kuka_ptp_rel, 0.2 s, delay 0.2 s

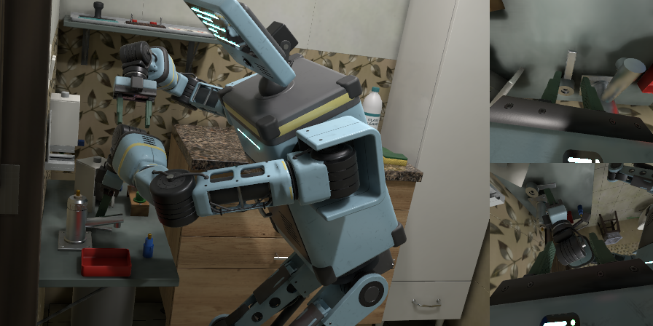R joints 95 74 -41 122 -58 81 143, 409 -248 1037, 6 66 -75, -100 6 -3, 62. L joints 101 -11 -80 77 -126 92 -112, 485 -157 816, 25 -7 -97, 26 96 0, 36. Torso joints 358. Base. Camera 672 1279 1441, -35 -89 -30, -94 32 14

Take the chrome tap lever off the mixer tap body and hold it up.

L: PTP_REL {A1 -0.92, A2 -0.28, A3 -0.93, A4 -0.58, A5 -0.80, A6 -0.85, A7 1.01}
